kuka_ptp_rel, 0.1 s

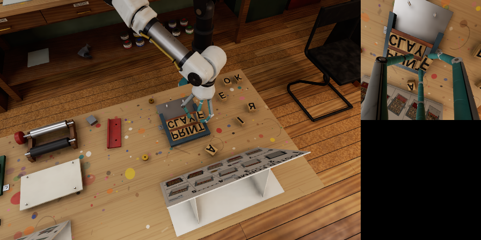R joints 28 102 -53 97 -88 69 135, 310 -597 67, -9 -9 -99, 71 69 -12, 47, tips 0 -30 199, 26 14 200, -26 15 199. Torso joints 430. Base. Camera 559 -1060 839, -32 44 -84, 83 55 -3

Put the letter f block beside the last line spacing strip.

PTP_REL {A1 1.07, A2 3.34, A3 -4.79, A4 1.73, A5 1.51, A6 -3.73, A7 -3.88}
GRIP(32.1)
